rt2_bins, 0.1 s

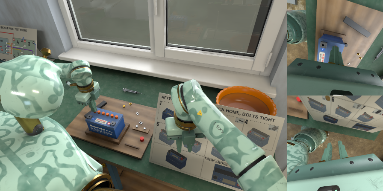R 401 -263 228, 0 -1 -100, 63 -77 1, 21. L 416 203 135, 1 -1 -100, 97 25 0, 0. Base. Camera 56 -415 772, 57 49 -66, 60 -80 -8

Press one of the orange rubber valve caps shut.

0 128 128 128 128 128 128 206 128 128 129 128 128 128 255 128 128 128
